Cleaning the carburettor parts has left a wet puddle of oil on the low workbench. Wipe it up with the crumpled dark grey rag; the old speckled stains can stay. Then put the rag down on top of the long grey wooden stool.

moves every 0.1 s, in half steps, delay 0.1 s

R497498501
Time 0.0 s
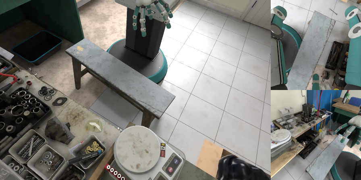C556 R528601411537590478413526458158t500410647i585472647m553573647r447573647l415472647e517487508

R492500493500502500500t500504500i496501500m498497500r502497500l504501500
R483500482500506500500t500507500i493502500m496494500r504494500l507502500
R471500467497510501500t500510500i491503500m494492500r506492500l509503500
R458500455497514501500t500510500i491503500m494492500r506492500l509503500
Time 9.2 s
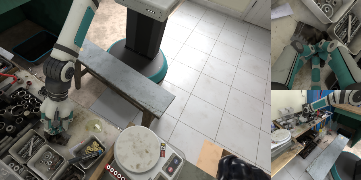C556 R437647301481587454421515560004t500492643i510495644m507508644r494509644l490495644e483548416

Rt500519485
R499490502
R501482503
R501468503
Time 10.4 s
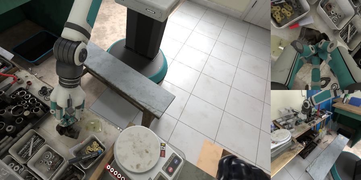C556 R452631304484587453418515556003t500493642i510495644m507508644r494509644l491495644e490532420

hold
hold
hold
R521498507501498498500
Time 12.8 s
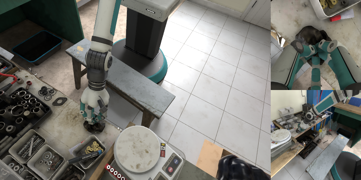C556 R469647312488587452414515549003t500493642i510495644m507508644r494509644l491495644e496529420

R494498481
R504498480500498500500
R513500481
R517498487498498499500
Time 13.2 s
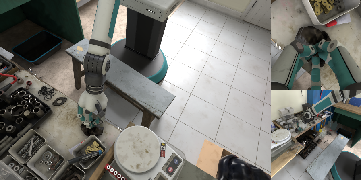C556 R469647308488587452414515549003t500493642i510495644m507508644r494509644l491495644e496532419

R520498492498496499500
R523498495500496500500
R522498497500496500500
R523498501500496500500
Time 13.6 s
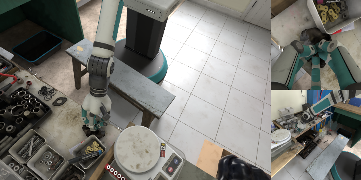C556 R473647305489587452413515547003t500493642i510495644m507508644r494509644l491495644e498534417

R525498506500496500500
R525498512
R521498519500498500500
R510498528
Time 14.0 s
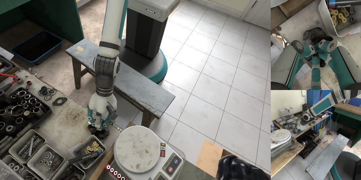C556 R478647306490587452412515545003t500493642i510495644m507508644r494509644l491495644e500532418

R498498531
R486498531501502498500
R477498526501504498500
R472498520500506500500
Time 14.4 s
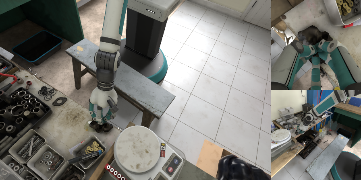C556 R477647313490587452412515545003t500493642i510495644m507508644r494509644l491495644e500528420

R470498513
R470498509500504500500
R468498507500506500500
R468498500500506500500
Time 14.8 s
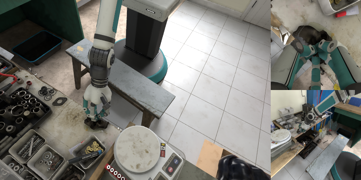C556 R471647315489587452414515549003t500493642i510495644m507508644r494509644l491495644e497527422

R468498494500504500500
R471498486500504500500
R477498480
R490498474
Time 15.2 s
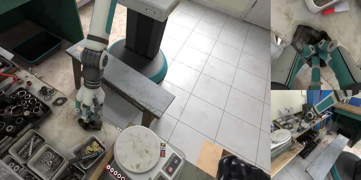C556 R465647313487587453416515551003t500493642i510495644m507508644r494509644l491495644e495529421

R501498471497498501500
R512498470
R518498476500496500500
R513498485
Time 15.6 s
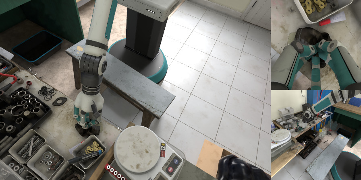C556 R465647307487587452415515551003t500493642i510495644m507508644r494509644l491495644e494534418

hold
hold
hold
R511498497498498499500
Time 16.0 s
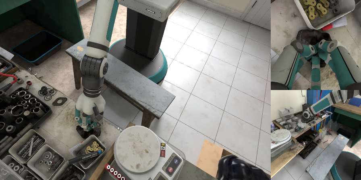C556 R467647305488587453414515550003t500493642i510495644m507508644r494509644l491495644e495535417

R523498493498496499500
R528498492500496500500
R527498496500496500500
R526498498500496500500
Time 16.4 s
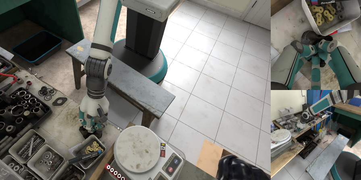C556 R470647304489587452413515548003t500493642i510495644m507508644r494509644l491495644e497535417

R525498500500496500500
R527498500500496500500
R528498505500496500500
R528498511500496500500
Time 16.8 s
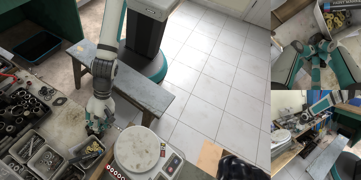C556 R477647303490587452412515545003t500493642i510495644m507508644r494509644l491495644e499535416

R524498518
R517498525500498500500
R511498531
R500498534
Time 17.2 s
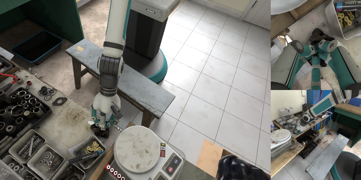C556 R481647307491587452411514543003t500493642i510495644m507508644r494509644l491495644e501531418

R489496532501502498500
R480498529501504498500
R475498525500504500500
R472498520500504500500
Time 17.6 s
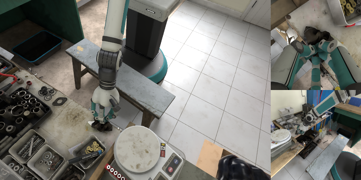C556 R479647314490587452412515545003t500493642i510495644m507508644r494509644l491495644e501527421

R470498515500506500500
R469498511500506500500
R470496507500504500500
R469496505500504500500
